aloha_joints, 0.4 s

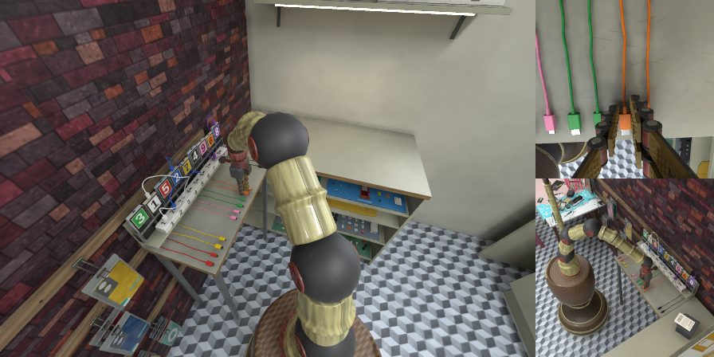R joints 11 19 28 82 0 50 131, 640 -118 26, 1 -1 -100, 61 -79 1, 15. Torso joints 109. Base. Camera 46 145 763, 58 -39 -72, -56 -83 0
[0.191, 0.335, 0.482, 1.432, -0.004, 0.877, 2.293, 0.11, 0.109, 0.000, 0.000, 0.000]

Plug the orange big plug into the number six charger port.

[0.275, 0.206, 0.502, 1.496, 0.352, 0.771, 1.975, 0.00, 0.110, 0.000, 0.000, 0.000]
